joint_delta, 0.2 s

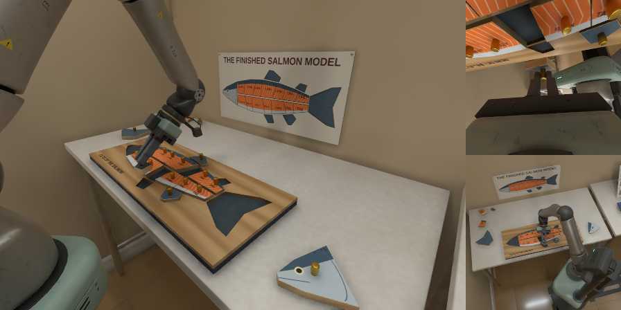R joints 24 34 2 112 20 77 18, 382 -55 917, -45 55 -70, -78 -63 0, 12. Torso joints 504. Base. Camera -146 -339 1172, 91 7 -42, 7 -100 -2

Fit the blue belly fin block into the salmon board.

R507509497521515470496488 B500500500
